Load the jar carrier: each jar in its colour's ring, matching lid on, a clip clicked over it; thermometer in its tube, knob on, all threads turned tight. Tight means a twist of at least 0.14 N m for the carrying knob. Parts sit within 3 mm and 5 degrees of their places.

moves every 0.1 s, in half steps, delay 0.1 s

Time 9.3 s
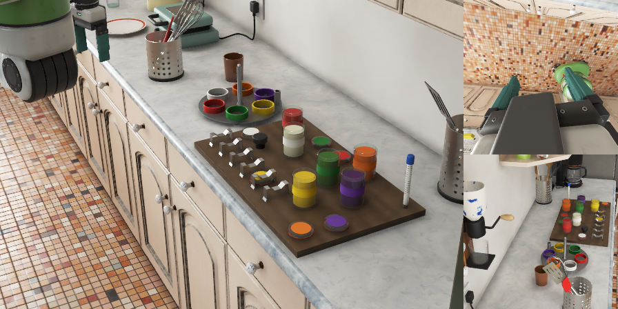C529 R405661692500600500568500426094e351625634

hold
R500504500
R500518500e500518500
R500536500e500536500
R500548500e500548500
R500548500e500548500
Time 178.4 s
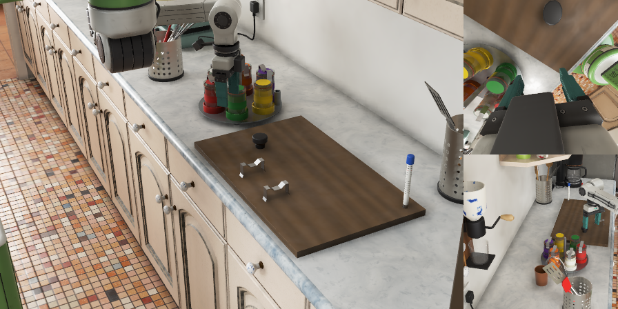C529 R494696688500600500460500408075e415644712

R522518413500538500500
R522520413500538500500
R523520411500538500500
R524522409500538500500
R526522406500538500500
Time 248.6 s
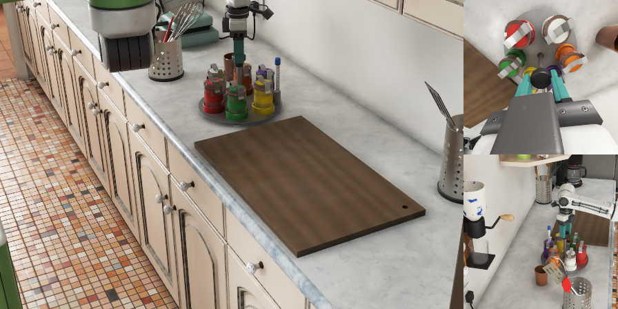C529 R502688743499600500503500600040e426643714

R498500499500546500492
R500500500500588500500e497490501
R500500500500608500500
R500500500500612500500
R500500500500612500500
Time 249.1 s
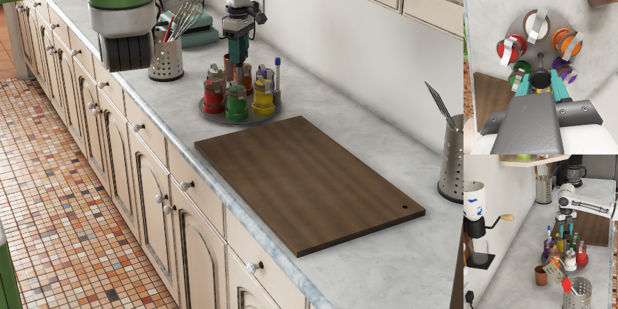C529 R502688743499600500562501579040e426642714

R500500500500612500500
R500500500500612500500
R500500500501612498500
R500500500501612498500
R500500500500612500500
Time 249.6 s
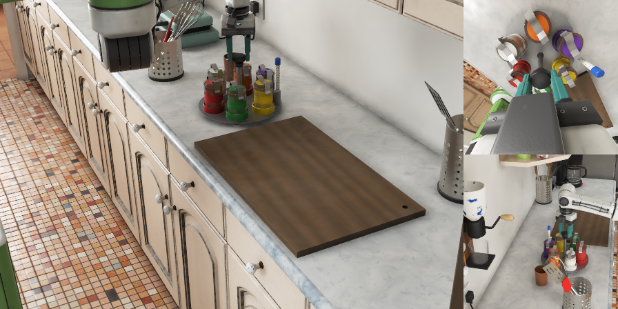C529 R502688743500600500599500488040e425641714

R502500501500612500500
R502500501501612498500
R502500501501612498500
R502500501500612500500
R502500501500612500500
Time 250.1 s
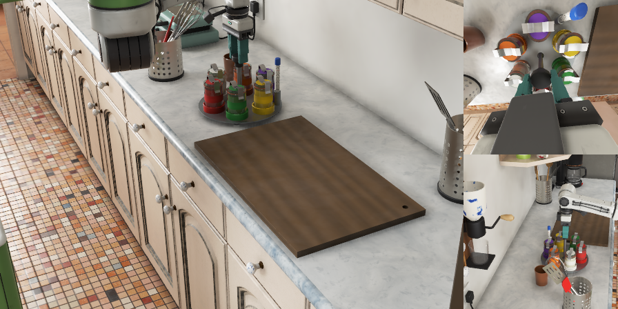C529 R502688743500600500541500409040e425641714

R503500499501612498500
R503500499501612498500e498506499
R503500499500614500500
R501500498500614500500
R501500498500612500500
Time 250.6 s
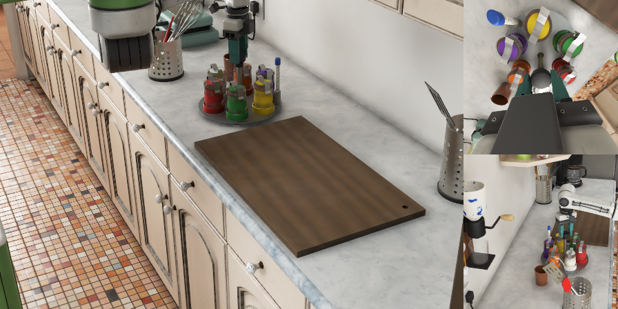C529 R502688743500600500442500418040e425641714

R501500498500612500500
R501500498500612500500
R501500498500612500500e504506500
R501500498500612500500
R501500498500612500500
